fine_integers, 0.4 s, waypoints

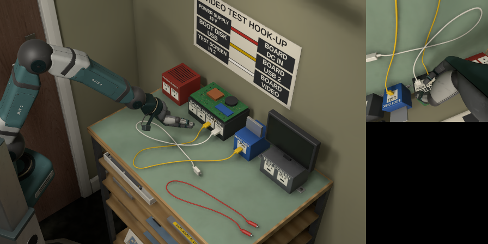R 416 -485 114, 21 -95 -25, 50 32 -80, 11, tips 15 28 124, 15 65 125, 6 44 75. Base. Camera -802 -910 1382, 67 25 -70, 34 -94 0
41624,-48522,11413,4093,21205,-15429,1143,1491,2794,12385,1532,6517,12527,635,4357,7472,0,0,0

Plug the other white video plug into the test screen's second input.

41079,-48763,11397,4975,21157,-15272,1079,1488,2887,12386,1525,6384,12477,633,4378,7479,9,0,3
